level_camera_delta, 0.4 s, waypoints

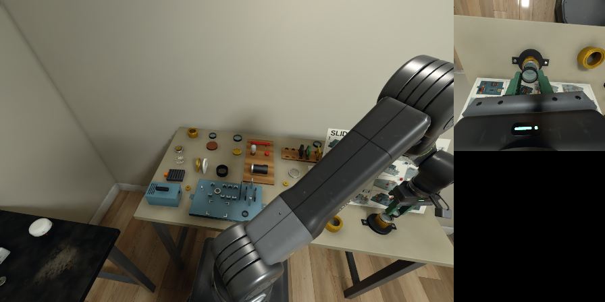R 580 642 354, 1 100 0, -100 1 0, 34. Base. Camera 751, 0 70 71, 100 0 0

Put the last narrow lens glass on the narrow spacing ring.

R498500500500500500466 B500500500
